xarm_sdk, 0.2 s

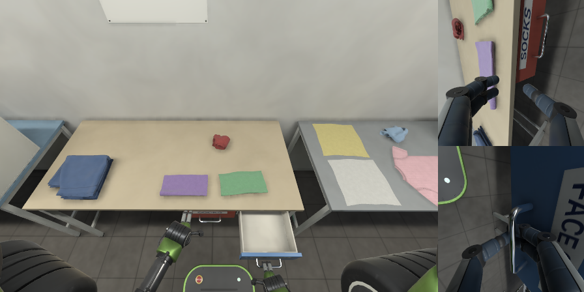R 195 -240 659, 63 -8 -77, 77 6 63, 0, tips 0 -2 141, 12 2 143, -12 2 143. L 372 150 846, 72 -1 -69, -69 6 -72, 40, tips 0 29 146, 12 -28 147, -12 -28 146. Base. Head 0 52. Camera 106 0 1762, 62 0 -78, 0 -100 0
right.set_servo_cartesian([194.7, -240.2, 658.5, 140.8, 6.0, 89.9])
right.set_gripper_position(0)
right.move_thumb(0.0, -2.2, 140.8)
right.move_index(11.5, 1.7, 142.9)
right.move_middle(-11.5, 2.5, 143.1)
left.set_servo_cartesian([371.7, 150.1, 846.4, -133.7, 2.1, -92.6])
left.set_gripper_position(269)
left.move_thumb(0.0, 29.1, 145.7)
left.move_index(11.5, -27.9, 146.5)
left.move_middle(-11.5, -27.9, 146.5)
base.move(0.0, 0.0, 0.0)
head.move(0.0, 51.6)

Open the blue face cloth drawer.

right.set_servo_cartesian([193.8, -240.3, 660.4, 140.8, 6.0, 89.9])
right.move_thumb(0.0, 15.7, 129.2)
right.move_index(11.5, -12.0, 135.1)
right.move_middle(-11.5, -11.0, 136.1)
left.set_servo_cartesian([371.6, 150.2, 846.4, -133.7, 2.0, -92.6])
left.move_thumb(0.0, 29.6, 145.7)
left.move_index(11.5, -27.8, 146.5)
left.move_middle(-11.5, -27.8, 146.4)
base.move(-5.2, 0.0, 0.0)
head.move(0.2, 51.6)
